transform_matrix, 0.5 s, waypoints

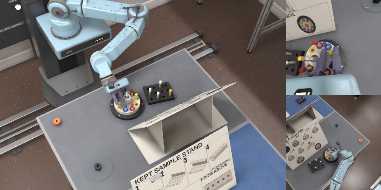R 666 -15 81, 80 -2 -60, -2 -100 0, 16. Camera 1476 -425 1445, -47 32 -82, 52 85 3
matrix: 0.596 -0.022 0.803 0.666 -0.013 -1.000 -0.017 -0.015 0.803 0.000 -0.596 0.081; gripper: 0.016

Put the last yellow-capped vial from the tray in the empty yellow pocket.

matrix: 0.597 -0.022 0.802 0.674 -0.013 -1.000 -0.017 0.025 0.802 0.000 -0.597 0.130
